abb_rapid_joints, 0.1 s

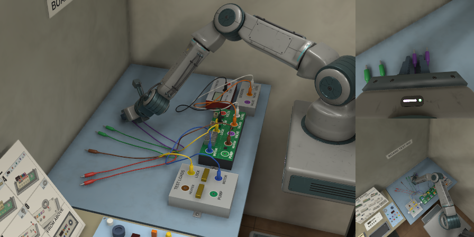R joints 31 78 40 87 -138 52 -55, 748 -129 15, 65 -42 -64, -55 -84 -1, 22. Torso joints 607. Base. Camera 215 1172 1008, 21 -78 -58, -96 -26 1
MoveAbsJ [30.8,78.0,40.0,87.3,-138.4,52.2,-54.7], vmax, fine, tool0;
g_MoveTo 22.3;
Set_torso [606.8];
Set_base [0.0,0.0,0.0];

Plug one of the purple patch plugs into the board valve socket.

MoveAbsJ [30.8,78.1,40.0,87.2,-138.4,52.2,-54.7], vmax, fine, tool0;
g_MoveTo 0.3;
